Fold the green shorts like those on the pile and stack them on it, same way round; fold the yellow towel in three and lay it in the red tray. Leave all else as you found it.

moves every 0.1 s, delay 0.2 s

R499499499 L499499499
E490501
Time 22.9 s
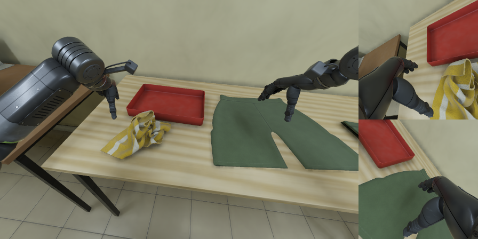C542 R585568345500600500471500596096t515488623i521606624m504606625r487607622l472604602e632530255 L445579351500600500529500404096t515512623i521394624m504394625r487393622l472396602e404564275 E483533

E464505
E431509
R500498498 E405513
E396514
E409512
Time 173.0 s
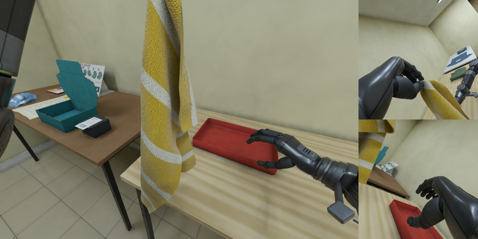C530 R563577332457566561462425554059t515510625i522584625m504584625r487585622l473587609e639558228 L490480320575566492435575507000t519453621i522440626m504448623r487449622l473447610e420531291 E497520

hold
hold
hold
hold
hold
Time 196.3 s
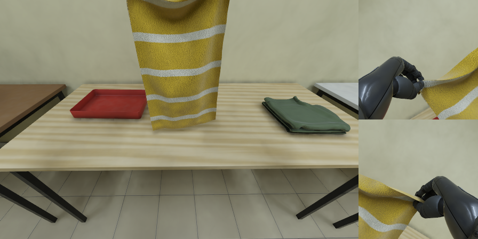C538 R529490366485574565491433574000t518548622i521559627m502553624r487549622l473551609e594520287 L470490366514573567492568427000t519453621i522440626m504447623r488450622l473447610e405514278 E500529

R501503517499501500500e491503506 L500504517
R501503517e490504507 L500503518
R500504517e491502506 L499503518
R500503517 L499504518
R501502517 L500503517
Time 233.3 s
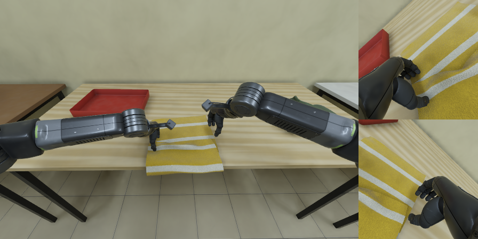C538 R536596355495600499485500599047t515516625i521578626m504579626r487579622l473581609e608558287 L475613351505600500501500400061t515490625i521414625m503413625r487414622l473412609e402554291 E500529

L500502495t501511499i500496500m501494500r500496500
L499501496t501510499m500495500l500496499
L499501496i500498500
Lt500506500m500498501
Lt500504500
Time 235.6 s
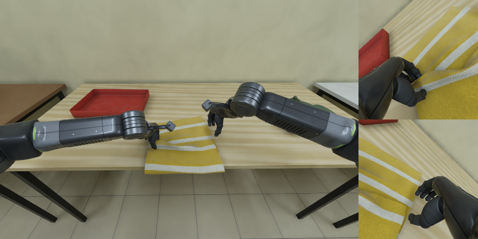C538 R536596355495600499485500599047t515516625i521578626m504579626r487579622l473581609e608558287 L475614349505600500501500400029t516473623i521431625m504427625r487434622l472432610e401554290 E500529

hold
L500501499499500500500t499504501i500499500r500499500l500498500
L500501499498500500500t499506501i500497500m499500500r500495500l500494500
L500501500497500500500t499507501i500496500m500499500r500492499l500492500
L500501501496500500500t499509501i500493500m500496501r500491499l500491500
L499500502496500500500i500496500m500498501r500496500l500496500e504496502
L499500502t500511501i500493500m500493501r500494500l500494500
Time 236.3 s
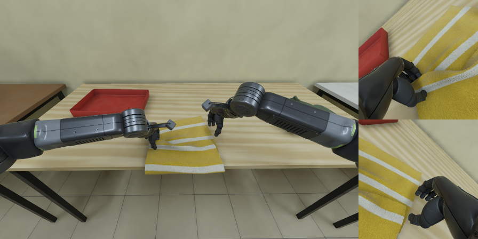C538 R536596355495600499485500599047t515516625i521578626m504579626r487579622l473581609e608558287 L475614350505600497501497400033t515476624i521428625m504427625r487428622l472426610e402554291 E500529

L499501502t500507500i500497500m500495500r500498500l500499500
L500501502t500511500i500494500m500490500r500494500l500494500
L500500502t500506499i500498500m500493500r500498500l500498499
L500500503t500509499i500492500m500489500r500494500l500494500
L500500503
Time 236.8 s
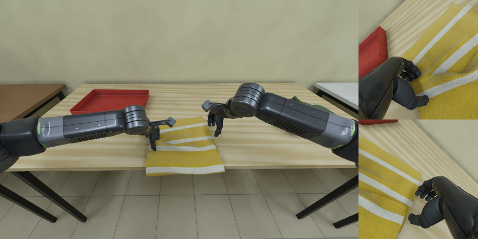C538 R536597355495600499485500599047t515516625i521578626m504579626r487579622l473581609e608558288 L475614352505600495501494400055t515490624i521420625m504420625r487420622l472418610e403553291 E500529

L500500505t500508500i500491500m499489501r500493500l500494500
L499499506i500493500m499491501l501496499
L499497506t500502500i500492499m499491500r501495500l501496499
L499495504t500499500i500497500m500493500r501496500l500496499
L500490502t500497500i500501500
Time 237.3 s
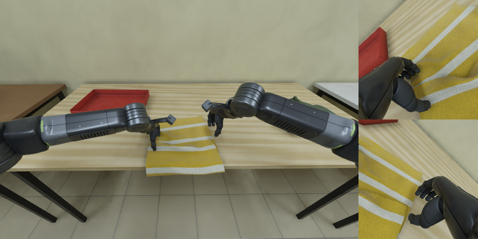C538 R536597355495600499485500599047t515516625i521578626m504579626r487579622l473581609e608558288 L475613354505600495501494400074t515499624i521410625m504409625r487413622l473412609e404553292 E500529

L500485501501500500500t500496500r500501500l500501500
L500483500502500500500t501489500i500506500m500504500r500503500l500504501
L500484500502500500500t501483500i500509500m500507500
L500485500502500500500t500502500i500500501r500498500l500498500
L500485499503500500500i500497500
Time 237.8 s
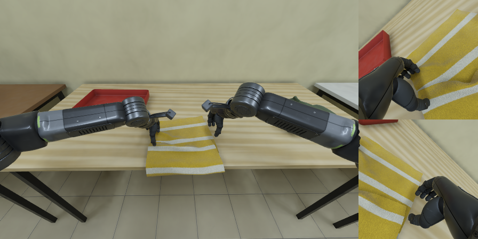C538 R536597355495600499485500599047t515516625i521578626m504579626r487579622l473581609e608558287 L475608355505600496501496400067t515491624i521412625m504406625r488412622l473411609e404552292 E500529

L500486499
L500488499502500500500
L500491499e501495500
L500494499501500500500e501495500
hold
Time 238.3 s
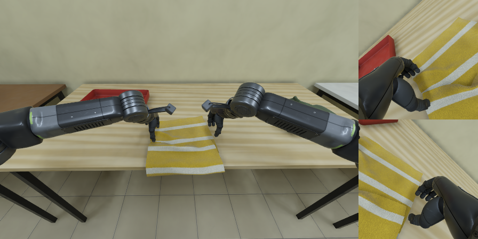C538 R536597355495600499485500599047t515516625i521578626m504579626r487579622l473581609e608558287 L475602356505600499501499400069t515495624i521411625m504410625r488410622l473409608e403549291 E500529

hold
hold
R499499503 L499499502m500501500r500501500
R498499507m500499500 L498499505500499500500t500498500i500502500m500503500r500502500l500502501
R496499515 L496499510500497500500
R494499521i500499500r500499500l500499500 L495499515500496501500t500496500i500503500r500502500l500504501
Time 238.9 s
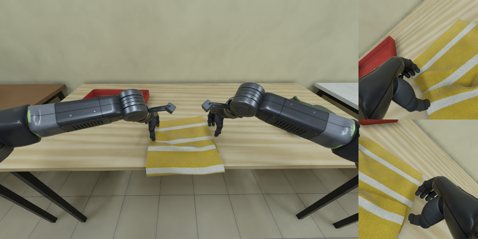C538 R536597356495600499485500599047t515516625i521578626m504579626r487579622l473581609e608558288 L475601356505600500501500400070t515495624i521411625m504411625r488410622l473409608e403548291 E500529

R493500528501499500500 L494499519501495501500t500494500i500503500r500503500
R492500530501499499500t500501500m500499500 L494499522501495501500t501485500i500508500m500503500r500505500l500504500
R492500531501499499500 L493499522500495500500t500497500i500504500m500505500
R492500531501499499500l500499500 L494498522500495500500t500488499i500507500r500505500l500504500
R493502530e475498513 L494498521501495501500t499502500i500502500m500502500r500502500l500501500e514499506
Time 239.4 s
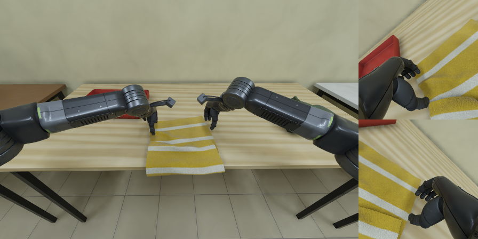C538 R533597367496600499484500599046t515516625i521577626m504578626r487578622l473580609e600558293 L472601364504600501508500400059t515488624i521416625m504414625r488414622l473414610e407548293 E500529

R493502530501499500500i500499500m500499500r500499500 L495499521501495501500t500500501i500503500m500505500r500505500l500504500e515499507
R494503529501499500500 L495499520501495501500t500494500i500505500m500504500
R494505528501499499500t500501500i500498500l500499500 L495502520500496500500t500499500i500502500m500502500r500502500l500501500
R493510527r500499500 L496506520t500498500m500501500r500502500l500502500
R493515526m500499500 L496511519t500503500i500501500m500503500r500502500l500503500
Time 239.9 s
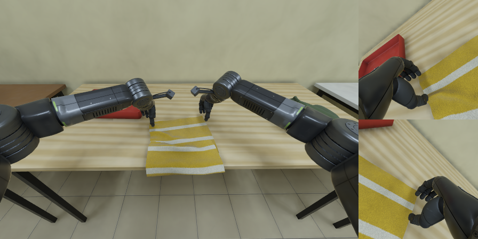C538 R529599384497600499482500598045t515517625i521577626m504576626r487577622l473579609e584558300 L469601376503600501517500402043t515481624i521424625m504421625r488421622l473419609e415549297 E500529

R494518523t500501500 L496514516i500501500l500503500
R496518519 L497514513t500501500r500502500l500501500
R497514513 L498511509t500497500i500501500m501500500
R498508508 L500506506t500499500i500500501m500501500
R499503503 L500502502i500500501
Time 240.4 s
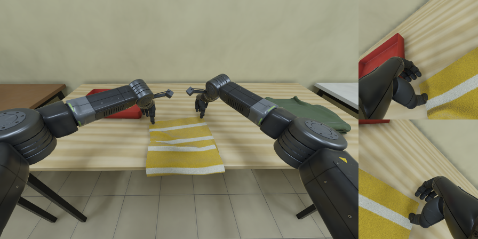C538 R526606395497600499481500598042t515518625i521575626m504575626r487576622l472578609e572561303 L467607384503600500518500402043t515482624i521425625m504424625r488423622l473422609e419553298 E500529

Lt500501500i500499500
L500499499i500500499
hold
hold
hold
hold
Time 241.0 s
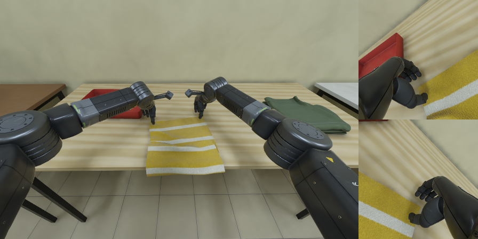C538 R526609398497600500482499598042t515518625i521575626m504575626r487576622l472578609e568562304 L467609386503600501518500402042t515481624i521425625m504425625r488424622l473422609e420554299 E500529

R501498498
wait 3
R500500498 L500500498
R501502498 L500502498
R501506497 L500506498
R501509497 L500509498
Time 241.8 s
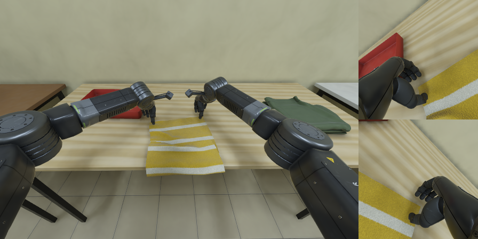C538 R526609398497600500482499598042t515518625i521575626m504575626r487576622l472578609e568562304 L467609386503600501518500402042t515481624i521425625m504425625r488424622l473422609e420554299 E500529

R501511498 L500511498
R501510498 L500511498
R500508498 L500508498e503502501
R500505497 L500504498
L500503498
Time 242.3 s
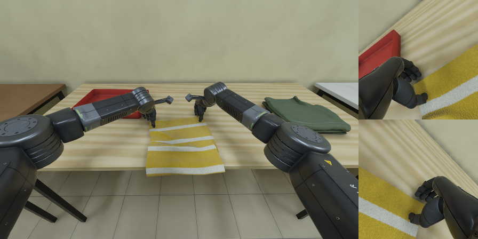C538 R526614397497600500482499598042t515518625i521575626m504575626r487576622l472578609e569565303 L467614386503600501518500402042t515481624i521425625m504425625r488424622l473422609e420557299 E500529

L500503499
Lt500502500
Rt501500500i500498500r500497500l500498500 Lt500500501i500502500m500502500r500502500l500501500
Rt501504499i500496499m500498499r500492500l500493500 Lt500494500i500503500r500506500l500506500
Rt501501500i500498500m500498500r500498500l500499500 Lt500499500i500501500r500502500l500501500
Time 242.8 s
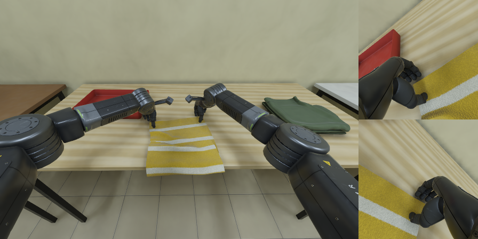C538 R526615398497600500482499598041t514519624i521575626m504575626r487576622l472578609e569566304 L467615386503600501518500402041t515481624i521425625m504425625r488424622l473422609e421557300 E500529

Rl500500499 Lt501491499i500504500m500503500r500504500l500505500
Rt501501500i500499500m500498500r500501500l500500499 Lt500498500i500502500m500502500r499500500l500501500
Rt501507499i500495499r500495500l500494500 Lt501493499i500503500r500504500l500505500
Rt502521495i500488497m500495498r500494500 Lt500501500i500500501r500499500l500499500
Rt503532490i500483495m500492497 Lt501495500i500502500m500501500r500504500l500505500
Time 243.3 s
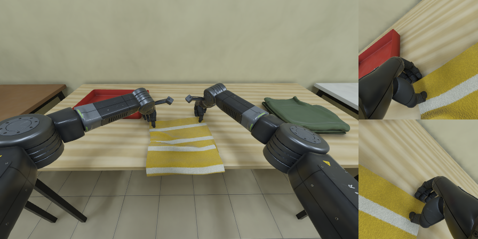C538 R526615398497600500482500598037t515520624i521572626m504573625r487573622l472575609e568566304 L467615386503600501518500402034t515478624i521429625m504429625r488429622l473427610e421557300 E500529

Rt503531489i500484495m500491497r500497500l500497500 Lt501488498i500506499m500504499r500504500
Rt502517494i499490497m500493499r500496500l500496500 Lt502477494i500512497m500507498
Rt500504500i499495500m500497501r500495500l500495500 Lt503473491i499513496m500508498r500503500l500503500
Rt500498502i500497501r500495500l500495500 Lt502485496i500508498r500503500l500503500
Rt500495503i500497501r500495500l500495500 Lt500499501i500502500m500502500r500504500l500504500
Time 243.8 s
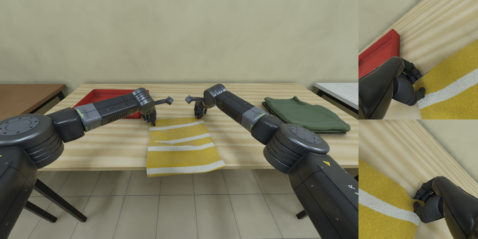C538 R526615397497600500482500598002t516544619i521560623m504563623r487565622l472567609e569566303 L467615386503600500518500402013t516463621i521437624m504433624r488434622l473432610e421557299 E500529

Rt500495502i500498500m500499501r500496500l500496500 Lt499505503i500500501m500500501r500504500l500504500
Rt500495502r500497500l500497500 Lt499506503i500500501r500503500
Rt499493502i500501500m500501501r500501500l500501500 Lt499508503i500498501m500500501r499500500l500500499
Rt499489503i500505501m500504501r500506500l500506500 Lt499512503i500496501m500498501r500496500l500496500
Rt499487503i500508501m500505501r500509500l500509500 Lt499514503i500494501m500496501r500493500l500493500
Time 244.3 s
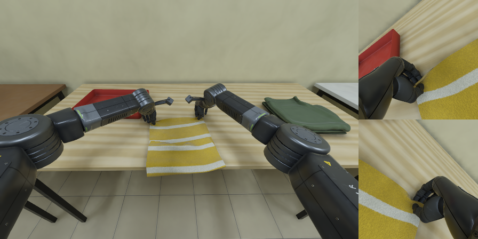C538 R526615397497600500482499598006t516539621i521559624m504562624r487559622l472561609e569566303 L467615386503600501518500402007t516460621i521439624m504436624r487439622l473437609e420557299 E500529

Rt499488503m500504501 Lt499514503
Rt500489502 Lt499513502
Rt500490502m500501500 Lt499512502
Rt500490501 Lt499511502
Rt500493501i500499500m500499500r500498500l500499500 Lt499504502i500501500m500502500r500502500l500502500
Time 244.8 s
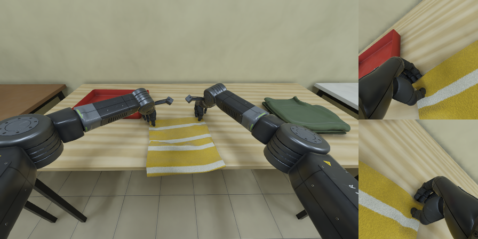C538 R526615398497600500482499598023t515529624i521567625m504567626r487568622l472570609e569566304 L467615386503600501518500402023t515470623i521433625m504432625r487432622l473430609e420557299 E500529

Rt500498501i501500500r500497500l500497500 Lt501492499i500505499m500503499r500506500l500506500
Rt501510498i500496499m500497499r500494500l500494500 Lt502480494i500510497m500505498
Rt502520495i500491498m500495498 Lt503473490i500514496m500507498r500505500l500505500
Rt502525492i499489497m500494498 Lt502483494i500508498m500505499r500503500l500503500
Rt501516495i500493498m500496499 Lt500498500i500502500m500502500r500503500
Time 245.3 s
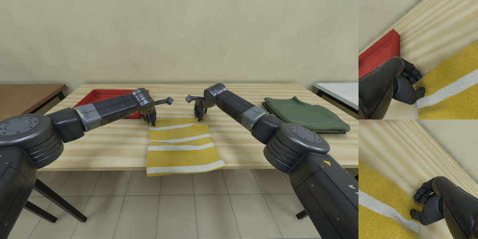C538 R526615398497600500482500598021t515529624i521565625m504565625r487564622l472566609e569566304 L467615386503600501518500402009t516462622i521440623m504436624r487437622l472435609e421557300 E500529

Rt500503500i500498500r500498500l501498500 Lt499502501i500501500l500502500
Rt500498501i500499500r500497500l501497500 Lt499504502i500500501m500500501r500503500l500502500
Rt499497501i500500501m500500501 Lt499504502l500502500
Rt499495502m500501501r501500500l499500500 Lt499505503i500499501m500500501r500499500l500500499
Rt499490503i500502501r500503500l500503500 Lt499508503i500497501m500499501r500497500l500498500
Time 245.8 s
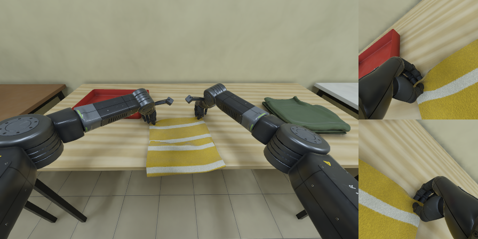C538 R526615397497600500482499598003t516542621i521560624m504561624r487560622l473562609e569566303 L467615386503600501518500402004t516459621i521441624m504439624r487441622l472439609e420557299 E500529

Rt499496502i500501500r500499500l500499500 Lt499510503r500496500l500496500
Rt500504499i500497499m500498499 Lt499508502i500500501m500502500r500499500l500499500
Rt501515494i500491497m500495498r500497500l500497500 Lt500499500i500503499r500504500l500504500
Rt503525489i499486495m500492497 Lt501490497i499508498m501504499r500505500
Rt502521490r500499500l500499500 Lt501484494i499510496m501504498l500504500
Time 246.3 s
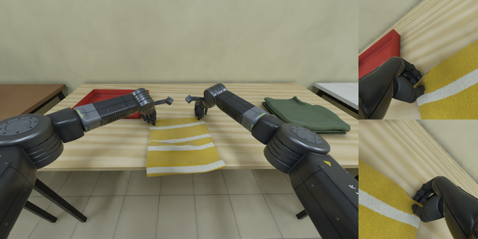C538 R526615398497600500482499598005t516540622i521560624m504561624r487559622l473561609e569566304 L467615386503600501518501402009t516463623i521438626m504439625r487439622l472437609e420557299 E500529

Rt502518492r500499500l500499500 Lt501488496i499507498r500502500
Rt504526485i500483493m501492497r500498500l500498500 Lt502482492i500511496m500506497l500501500
Rt504525486 Lt503475488i500514494m500507497r500501500
Rt505530482i500480491m501491496 Lt504469482i499518492m500510496l500501500
Rt504530481i499479491m501490496r500499500l500499500 Lt504468481i498520491m500510496r500501500l500501500
Rt504531481r500499500 Lt504468481m501510496r500502500l500502500
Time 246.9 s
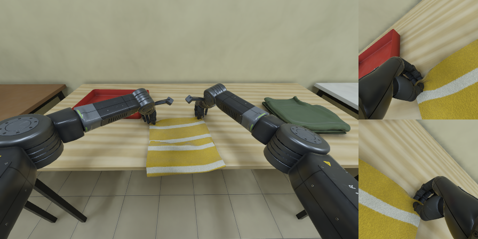C538 R526615398497600500482499598000t516545621i521559624m504558624r488556622l472558609e569566304 L467615386503600501518500402000t517456622i521443624m504442624r487444622l472442609e420557299 E500529

Rm500491496r500498500l500499500 Li499521491
Rt501531481i490482493m500492497l500498500 Lt503468480i497522490m501509496r500502500l500502500
Rm500492497 Lm500510496r500502500l500502500
Ri491480492r500499500 Lt502469480
Rt504530481i497476490m501492497r500498500l500499500 Li498524489
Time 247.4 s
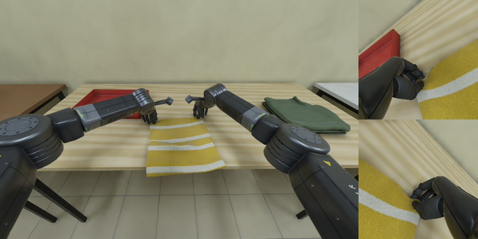C538 R526615398497600500482499598000t518547621i525559625m504555623r488554622l472556609e569566304 L467615386503600501518500402000t517452621i524442625m504444624r487446622l472444609e420557299 E500529

Ri499475489m501491497 Lt506472482i500525489r500501500l500501500
Rl500499500
Rt504531481
Rm501491496r500499500l500499500
Rt502531480
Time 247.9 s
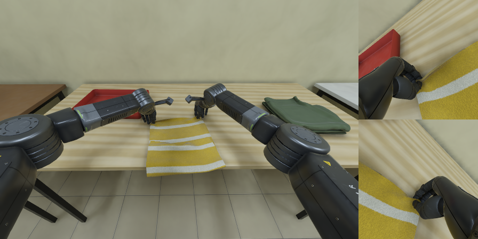C538 R526615398497600500482499598000t520548621i523560626m504554624r488552622l472554609e569566304 L467615386503600501518501402000t515450620i520441625m504445624r487448622l472446609e420557299 E500529

Rt502531480l500499500
Ri496474488
hold
R501500499 L500500500
R501498499501501500500 L501498500501501501500
R502495499501502500500 L502495502t506471482
R503492498502503500500 L502491504502502501500
R505490498502504499500 L504490507502504501500i500526488m501510495r500501500
R506491498503505499500 L505491509503505501500t506471481l500501500
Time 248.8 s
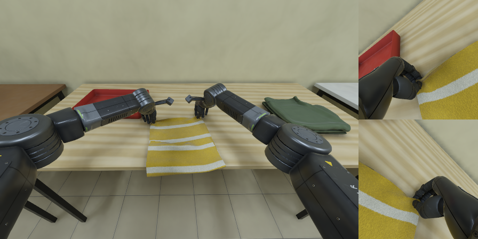C538 R526614397497600501483499598000t519548621i522560626m504554624r488551622l472554609e570565303 L467614387502600502517501402000t515450620i520441625m504445624r487448622l472446609e421556299 E500529

R508494499503505499500e505495499 L506494512502506501500
R509496499502506500500 L507496514502506501500
R509496499502506500500 L507497515502506501500
R508496498502506499500 L506496512503505501500
R506494496502505499500 L504494508503505501500
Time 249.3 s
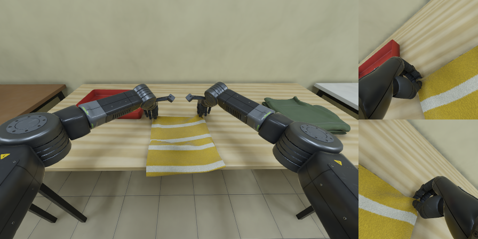C538 R530611398498600506492494600000t519548621i522560626m504554624r488551622l472554609e575563303 L470611393501600505508505400000t515450620i520441626m504445624r487449622l472447609e427557301 E500529

R504490495502504499500 L502490503503504501500
R503483493 L501483498
R501476492501501500500 L500475493502501500500
R500472490501500500500 L499472490
R499472488502500500500 L499472487501500500500
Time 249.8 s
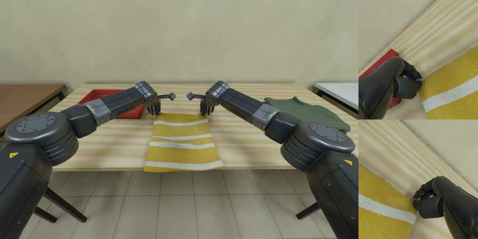C538 R532608396500600509499491600000t519548621i522560626m504554624r488551622l472554609e578562302 L472608396499600508501509400000t515450620i520441626m504445624r487449622l472447609e428556301 E500529

R499473485 L500472485501500500500e488484496
R500474483e513486496 L500473483501500500500e487483494
R500474481500500500500 L500475481501500500500
R500476479501500500500 L500476479
R500480477501500500500 L500480477501500500500
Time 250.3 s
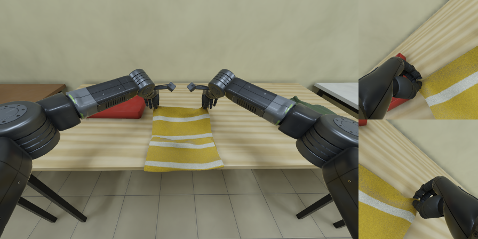C538 R532594390500599511499489599000t519548621i522560626m504554624r488551622l472554609e584556300 L471594390499599511501511401000t515450620i520441626m504445624r487449622l472447609e421548299 E500529

R500483476502500500500 L500483476502500500500
R500485475502500500500 L500485475503500500500
R500488473503500500500 L500487473503500500500
R500490474503500500500 L500490474e485492491
R500492476502500500500 L500493476502500500500
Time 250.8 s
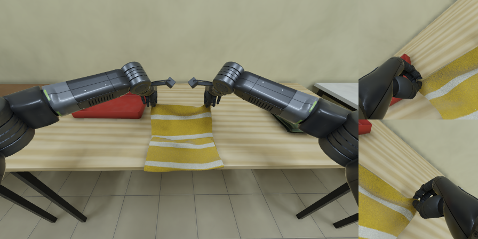C538 R533585380500599514499486599000t519548621i522560626m504554624r488551622l472554609e593551296 L472585380499599514501514401000t515450620i520441626m504445624r487449622l472447609e413543295 E500529

R500495482501500500500 L500496482
R500497488e506498496 L500497488501500500500
Re502497498 L500498494
R500499498500500500500
hold
